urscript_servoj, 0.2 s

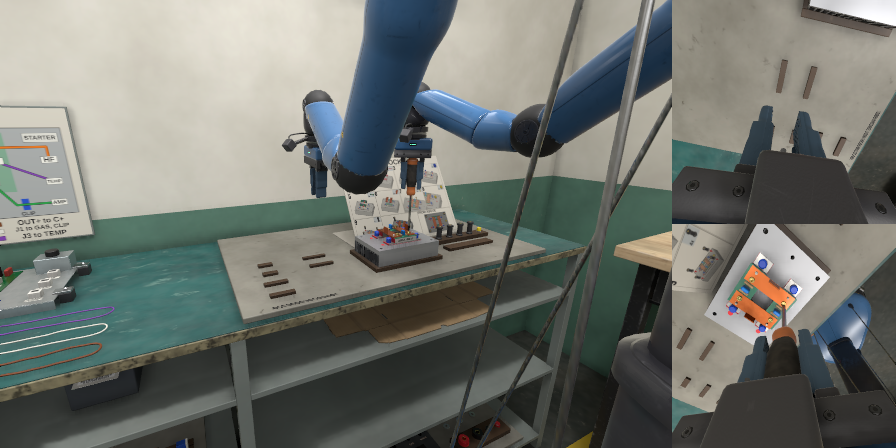R joints -32 43 68 0 -111 51, 575 96 235, 0 0 -100, -32 -95 0, 30. L joints 15 29 90 0 -115 -81, 583 350 217, 7 1 -100, -92 -40 -7, 24. Torso joints 832. Base. Camera -311 332 386, 96 -3 -28, -3 -100 -1
servoj([-0.5612, 0.7553, 1.1897, -0.0007, -1.9446, 0.8833]) # right
rq_move(174) # right
servoj([0.2627, 0.5087, 1.5700, 0.0050, -2.0061, -1.4223]) # left
rq_move(190) # left
set_torso([0.832])
set_base([0.000, 0.000, 0.0000])

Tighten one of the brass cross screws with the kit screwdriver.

servoj([-0.5609, 0.7544, 1.1902, -0.0003, -1.9442, 0.4032]) # right
rq_move(200) # right
set_base([0.000, 0.000, 0.0001])
